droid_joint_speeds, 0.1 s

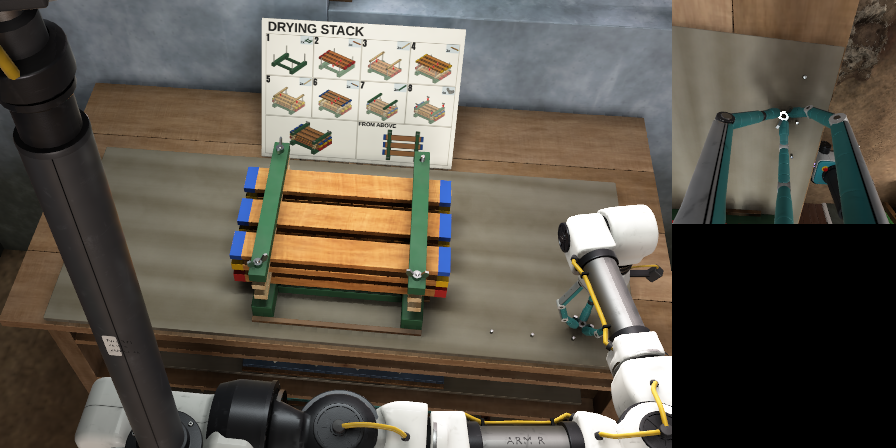R joints 99 90 -100 102 88 -84 -144, 445 -616 32, 0 0 -100, -91 41 0, 11, tips 0 -13 200, 11 6 200, -9 5 199. Torso joints 281. Base. Camera -296 -253 1302, 59 7 -81, 10 -99 -1

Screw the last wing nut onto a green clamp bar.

[0.15, -0.04, 0.28, -0.01, 0.10, -0.42, 0.02, 1.00, 0.000, 0.000, 0.000, 0.000, 0.000, 0.000, 0.000, 0.000, 0.000, 0.000, 0.000, 0.000, 0.00]
